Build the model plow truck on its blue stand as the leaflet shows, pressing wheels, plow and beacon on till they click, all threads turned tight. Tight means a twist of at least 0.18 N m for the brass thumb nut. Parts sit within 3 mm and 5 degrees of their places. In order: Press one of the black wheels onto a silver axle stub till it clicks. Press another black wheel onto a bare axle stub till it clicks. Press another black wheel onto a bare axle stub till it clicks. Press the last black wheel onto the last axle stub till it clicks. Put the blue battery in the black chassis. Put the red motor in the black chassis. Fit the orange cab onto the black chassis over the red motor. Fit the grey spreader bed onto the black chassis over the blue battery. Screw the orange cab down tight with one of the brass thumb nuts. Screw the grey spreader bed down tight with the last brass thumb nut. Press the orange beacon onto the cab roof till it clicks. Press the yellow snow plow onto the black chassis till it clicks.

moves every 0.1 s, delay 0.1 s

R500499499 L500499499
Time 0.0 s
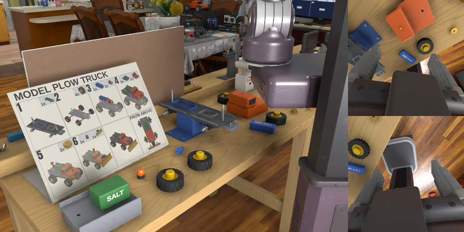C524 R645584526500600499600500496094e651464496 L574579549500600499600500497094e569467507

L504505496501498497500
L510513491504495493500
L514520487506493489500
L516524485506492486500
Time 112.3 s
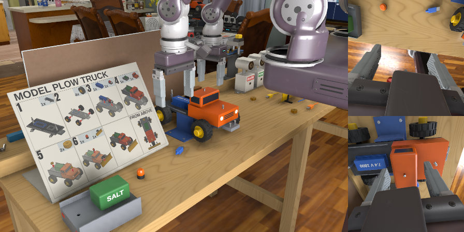C524 R535590517500600500579499438067e572476505 L500581444501600501573498568092e531459435

R539496524500481500500 L470520465499501501500
R539498524500481499500 L469520465499502502500
R539499524501482499500 L469520465
R539500524501482500500 L469519465499501501500
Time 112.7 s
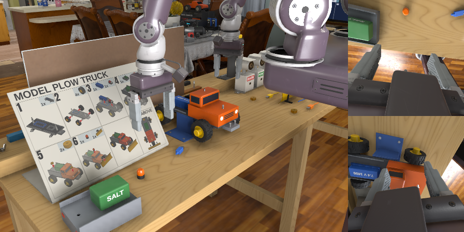C524 R553588529500600499594500466067e583469514 L485591428501600501574499567092e515471425

R539500524500481500500 L469519465499501501500
R539500524500481499500 L469520465499501501500
R540501524501482499500 L469520466499501501500
R540501524501481500500 L471518468499501501500
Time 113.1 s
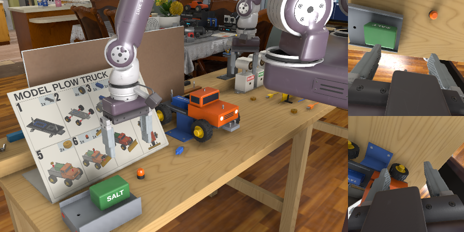C524 R567588538500600499600500490067e589467520 L473599414501600501575498566092e507479418

R539500525501481500500 L476515472
R537500523501483499500 L484510481
R532500520501485499500
R523501514500490500500 L499499498
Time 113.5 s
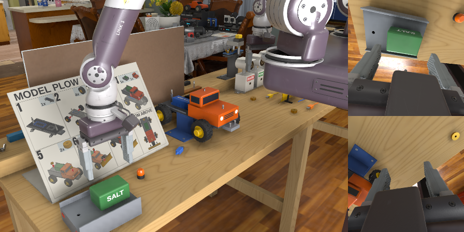C524 R584588549500600500598500520067e601466529 L463605404501600501576499565092e501489410

R512501506500496500500 L501499500
R504500501
hold
hold
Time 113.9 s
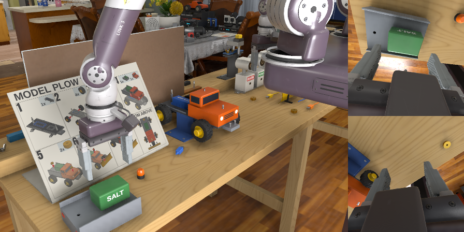C524 R587589550499600500597501524067e602466530 L463605404500600500576499565092e501489411

hold
hold
R502500501 L502498500
L502498500
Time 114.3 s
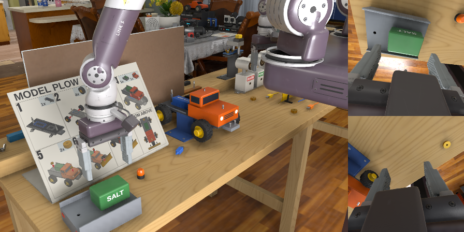C524 R587589550500600500597500523067e602466530 L463605404500600500576499565092e501489411

hold
hold
L500510500
L500522500500501501500
L500525500
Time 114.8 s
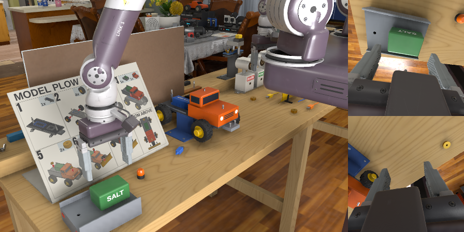C524 R587589550500600500597500523067e602466530 L463607404500600500576499565092e500491410

L500523500
L500521500
L502518500
L502510500
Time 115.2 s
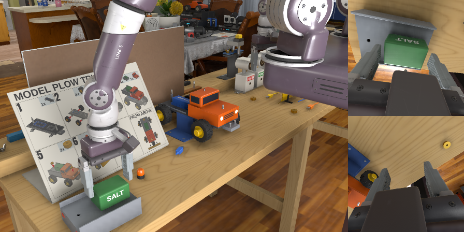C524 R587589550500600500597500523067e602466530 L463618404500600500576500564092e497500410

hold
hold
hold
L501499500500499500460
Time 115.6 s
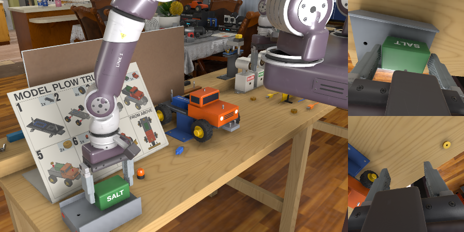C524 R587589550500600500597500523067e602466530 L463621404500600500576500565092e496502410

L501499500500499500460
L501498500500500500460
L501498500500501500490
L501490500500501501490
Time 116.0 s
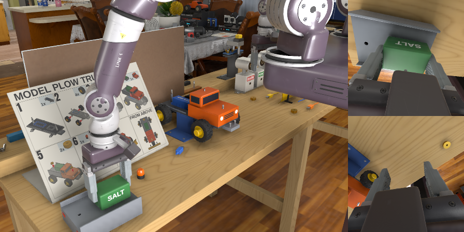C524 R587589550500600500597500523067e602466530 L463621404500600500576500565079e496502410

L502476500500502501490
L502461499499505500500
L502450500499508499500
L501444500500510499500
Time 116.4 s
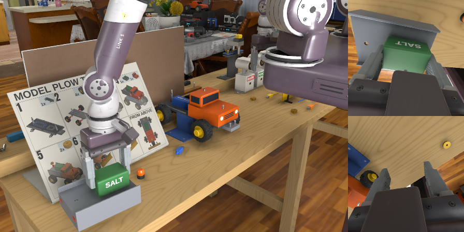C524 R587589550500600500597500523067e602466530 L463609404499600500580501560079e499494410

L501444500500511500500
L502444500500511500500
L502443502500512499500
L504444506500512499500
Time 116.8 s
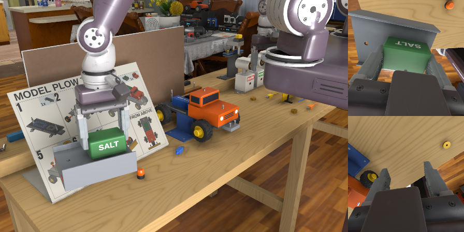C524 R587589550500600500597500523067e602466530 L463582405499600500590501544079e510472412

L506446511500511499500
L509449519500511500500
L512455529500512500500
L515463538500512499500
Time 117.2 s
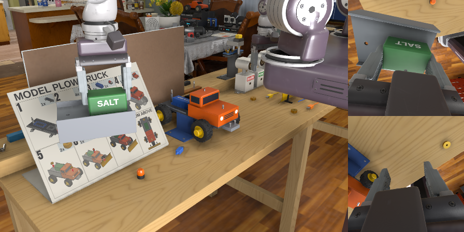C524 R587589550500600500597500523067e602466530 L466562411499600500595501530079e518462416

L518473544500511499500
L520483548500511500500
L521491551501512499500
L522495552501512499500
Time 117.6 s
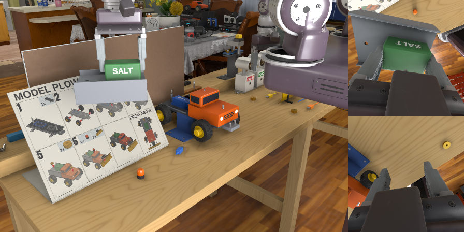C524 R587589550500600500597500523067e602466530 L473553431499600499599501513079e528454424

L521498551501511500500
L521499552501511500500
L522499552501512499500
L521499552501512499500
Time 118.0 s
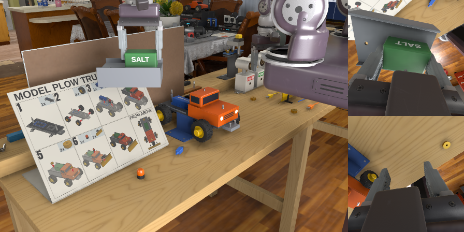C524 R587589550500600500597500523067e602466530 L482552453500600499600500496079e533453433

L521499552501511500500
L521499552501511500500
L522499552501512499500
L521499552501512499500
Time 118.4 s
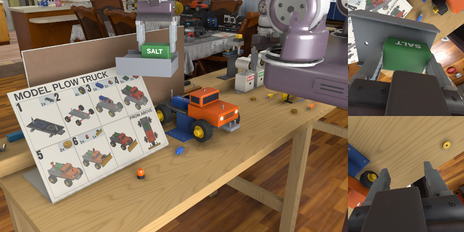C524 R587589551500600500597500523067e602466530 L491552476500600498598500479079e536453442

L521499552501511500500
L521500552501511500500
L521501552501511500500
L521505551501512499500
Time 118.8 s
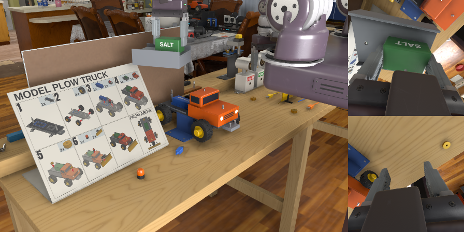C524 R587589551500600500597500523067e602466530 L499552498500600498593500463079e537457453

L521511550501512499500
L519520547502511500500
L517530541502511500500
R500499499 L514539533501512500500
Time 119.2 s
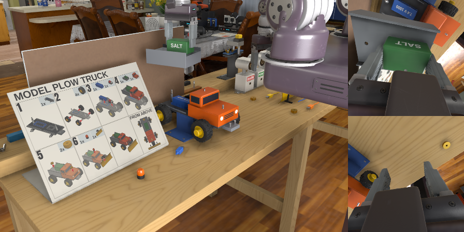C524 R587589551500600500597500523067e602466530 L508561521500600499584499445079e538468471

L510546524501512500500
L506550515501511500500
L503553507501511500500
L502550502501509500500
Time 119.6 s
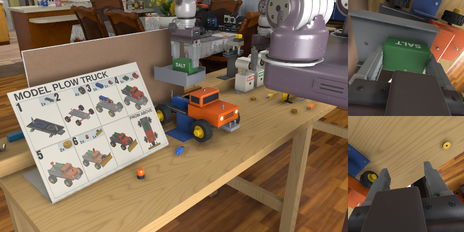C524 R587589551500600500597501523067e602466530 L511583529501600498573498432079e536483481

L501544499
L500530499
L500513499
hold
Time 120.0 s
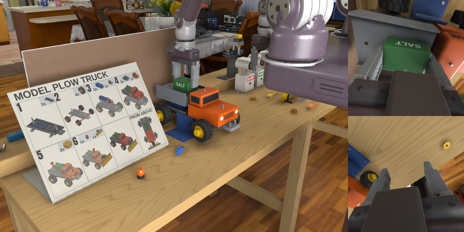C524 R587589551500600500597501523067e602466530 L511597529501600499570499429079e534492484

hold
hold
hold
hold
L499499498
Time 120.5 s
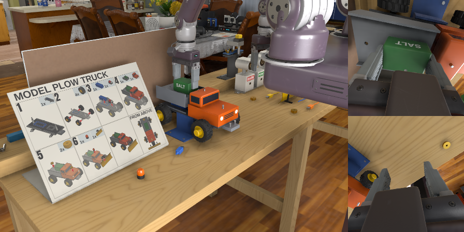C524 R587589551500600500597501523067e602466530 L511597529501600499570499429079e534492484

hold
hold
hold
L504501497500501500500
L506503495
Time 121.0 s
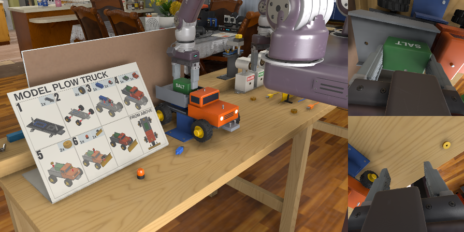C524 R587589551500600500597501523067e602466530 L511597529501600499570499429079e534492484

L504503495
L502502498
L501502499
L500503499
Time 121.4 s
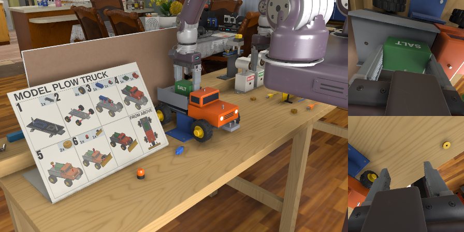C524 R587589551500600500597501523067e602466530 L512599528501600499570499428079e534492484

L500503499
L500503499
hold
hold
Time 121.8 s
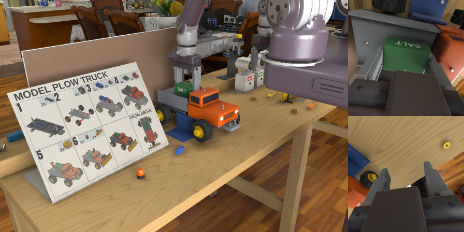C524 R587589551500600500597501523067e602466530 L512600528501600499570499428079e534493485

hold
L501501499
L500503499
L500504499
L500503499
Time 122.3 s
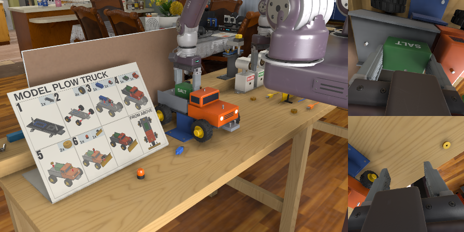C524 R587589551500600500597501523067e602466530 L512602528501600499570499428079e534494485

L500502499
L500502499
hold
hold
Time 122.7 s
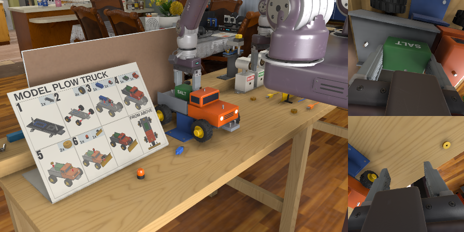C524 R587589551500600500597501523067e602466530 L512603528500600500570500428079e534495485

hold
R500499499500500500478 L500501499499501500510
L500501498499501500506
L501500498499500500500
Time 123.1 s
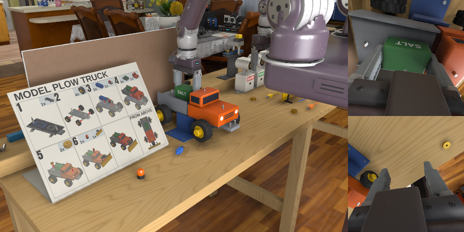C524 R587589551500600500597501523045e602466530 L512603528501600500569499428089e534495485

hold
R501503505500498500500 L501492499
R501511515500495500500 L500480499
R502518526501493500500 L499472494500496500500
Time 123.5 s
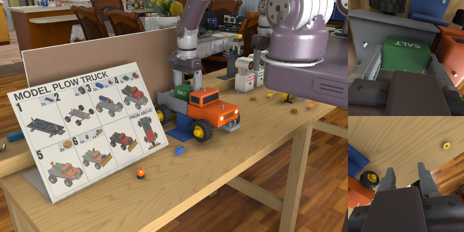C524 R587590552500600499597501525045e602467531 L512602528501600499570499428085e534494485

R502523533501491500500 L498470484500489500500
R502525536501490500500 L497472475500484500500
R502525537501489500500 L496474468500483500500
R502525537501489500500 L496476465500482500500
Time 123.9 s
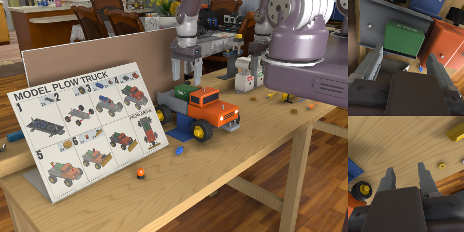C524 R588600565500600499593501537045e602477542 L511590522500600500579500439085e535483479

R502525537501490500500 L496478463499482500500
R502525537501490500500 L496480463499482500500
R502525538502489500500 L495480463499482500500
R502523534502490500500 L495480462499482499500
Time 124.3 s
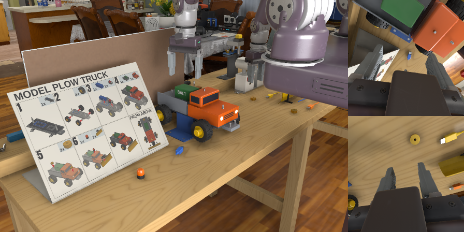C524 R589611582500600498586501551045e603492552 L510581507499600500593501462085e535471468

R502519528501492500500 L495481462500482500500
R501512519501495501500 L495481462500482500500
R500505508 L495481461499481500500
R500500501501499500500 L495481461499481500500
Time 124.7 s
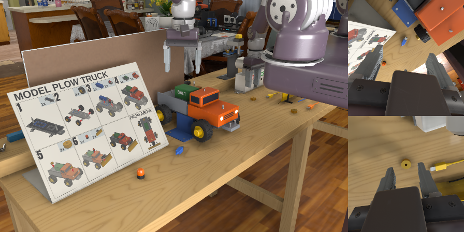C524 R589620594500600499579501561045e605505558 L507572491499600501599501488085e537461456

L495481462499482500500
R500498499501500500500 L496482465500484500500
L496485470500486500500
L498490479499490499500e505496486
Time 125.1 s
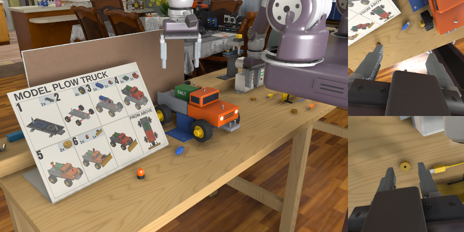C524 R589620595500600500579501562045e605505558 L505563474499600501598501518085e541453442

L499495490499495499500e503500495
Le501501499
hold
hold
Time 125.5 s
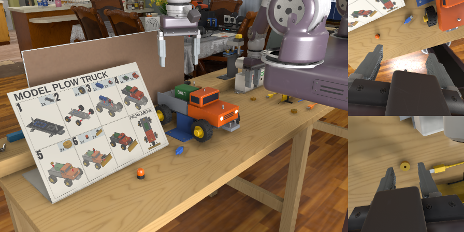C524 R589620595500600500579500562045e605506558 L505561471500600500597500525085e542453441

hold
hold
R499499498
hold
hold
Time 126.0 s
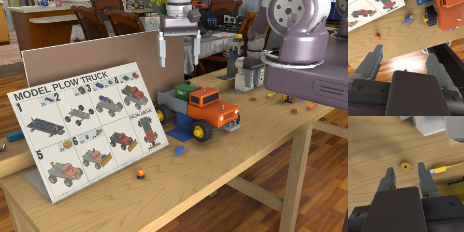C524 R589620595500600500579500562045e605505558 L505562471500600500597500524085e542453441

hold
R504509494
R506520489
R505524489
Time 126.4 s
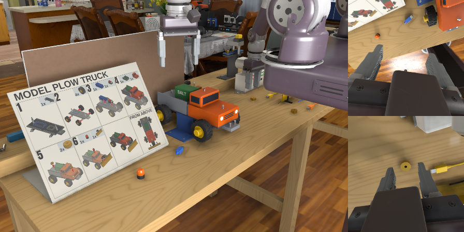C524 R590625592500600499579501562045e605508558 L505562470500600500597500524085e542453441

R503524492
R502522496
R501518498
R501510499
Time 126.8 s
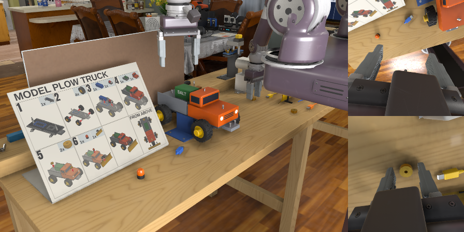C524 R591634590500600499579501562045e604515558 L505562471500600500597500524085e542453441

hold
R500499499
hold
R500499499500500500460
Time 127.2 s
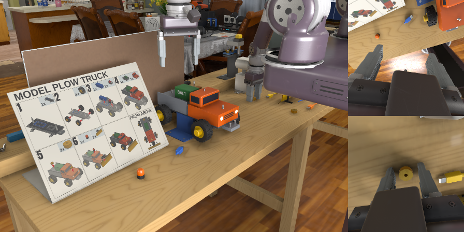C524 R591636590500600500579501562045e604517558 L505562471500600500597500524085e542453441

R500499499500500500460
R500499499501500500463
hold
R500496499
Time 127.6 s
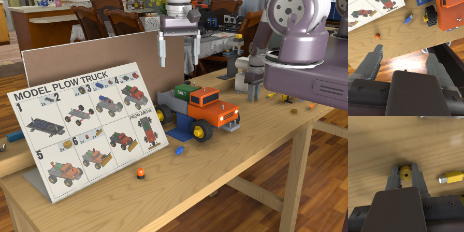C524 R591636590500600500579500562023e604517558 L505562471500600500597500524085e542453441

R500485498500498500500
R498472494500496500500
R492464483500493500500e492462494 Le499501501
R486461473499489499500
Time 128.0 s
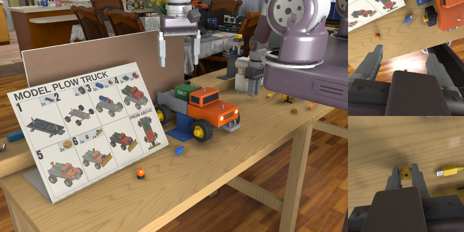C524 R590628589499600501576500565023e604511557 L505562471500600500597500524085e542453441

R482462467499486499500
R480465464499486500500
R480466463499486500500
R480467462499486500500
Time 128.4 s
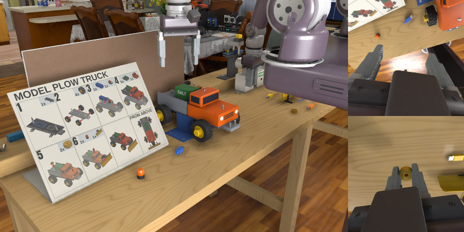C524 R582612574500600501561499579023e598493550 L505562470500600500597500524085e542453441

R480468462499486500500
R480469461499486499500
R478472459499486499500
R477475458499486500500
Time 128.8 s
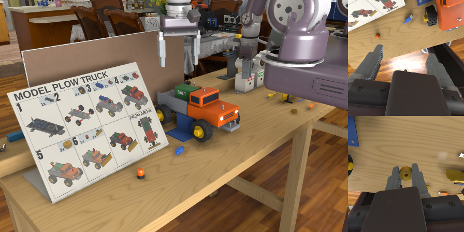C524 R573598558501600501543499590023e592478537 L505562470500600500597500524085e542453441

R477478457499486500500
R476482456499486500500
R475487454499486500500
R475492453499486500500
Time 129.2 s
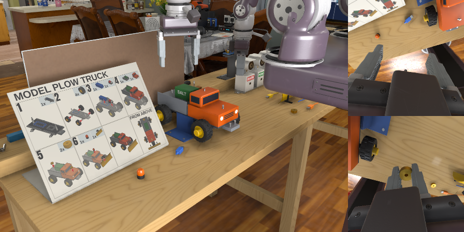C524 R563590540501600501523499597023e587470523 L505562470500600500597500524085e542453441

R475497453499486500500
R474501453499486501500
R475506453498486501500
R475509454498486500500
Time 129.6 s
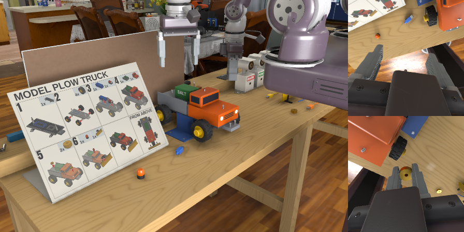C524 R551589520501600501502499600023e581469509 L505562470500600500597500524085e542453441

R475512454499486500500
R476515457499486501500
R483520467499488501500
R490522479499492501500
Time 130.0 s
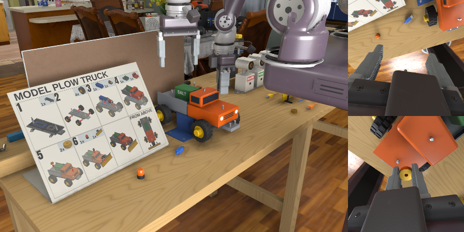C524 R541595501501600500482500598023e572475497 L504562470500600500597500524085e542453441

R496515490499496501500
R499505497
R501500500500500500500
hold
